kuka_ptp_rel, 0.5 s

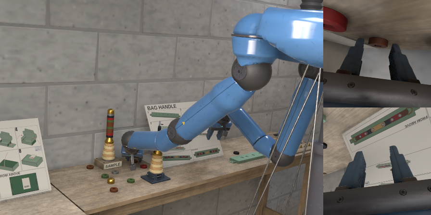R joints 3 7 117 -15 -90 22, 558 -302 128, 51 -29 -81, 50 87 0, 43. L joints -6 41 34 50 -46 -71, 756 26 20, 51 -60 -62, 76 64 0, 45. Torso joints 617. Base. Camera -514 1198 622, 68 -71 -20, -71 -70 8

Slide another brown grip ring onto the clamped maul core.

L: PTP_REL {A1 0.02, A2 0.17, A3 -0.39, A4 0.23, A5 0.13, A6 -0.30}
L: GRIP(24.8)
